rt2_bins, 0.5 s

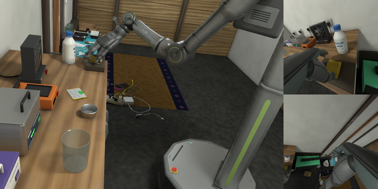R 673 -23 1725, 0 0 -100, 100 0 0, 114, tips 18 -13 147, 25 124 148, 5 125 149, -15 125 145, -33 123 122. L 723 275 849, 25 -1 -97, -21 -98 -4, 89, tips 19 -47 148, 28 -150 135, 5 -156 141, -15 -84 144, -34 -123 122. Camera -11 1275 1365, 36 -79 -50, -85 -49 17

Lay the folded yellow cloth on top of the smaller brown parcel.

0 128 128 128 128 128 128 0 128 128 128 128 128 128 128 128 128 128 128 128 128 128 128 129 132 128 128 128 128 57 128 128 128 128 128 128 128 128 128 128 128 128 128 128 128
